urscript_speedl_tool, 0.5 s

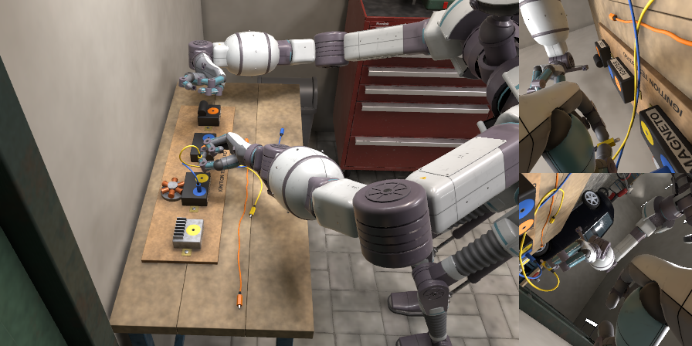R -181 739 1133, -44 -26 -86, 89 0 -46, 11, tips 24 36 133, 26 81 135, 9 54 93. L -160 857 971, -96 27 -4, 4 1 -100, 0, tips 25 -43 133, 28 -67 136, 9 -56 78. Base. Camera 972, 1 68 73, 100 -1 0

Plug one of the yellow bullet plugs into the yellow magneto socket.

speedl(in_tool([-0.001, 0.000, 0.000, 0.00, 0.01, 0.00]), a=5) # right
rq_move(232) # right
set_thumb([0.000, 0.000, 0.000]) # right
set_index([0.000, 0.000, 0.000]) # right
set_middle([0.000, 0.000, 0.000]) # right
speedl(in_tool([0.018, 0.000, 0.012, 0.02, -0.02, 0.02]), a=5) # left
rq_move(255) # left
set_thumb([0.000, 0.000, 0.000]) # left
set_index([0.000, 0.000, 0.000]) # left
set_middle([0.000, 0.000, 0.000]) # left
set_base([0.000, 0.000, 0.000])
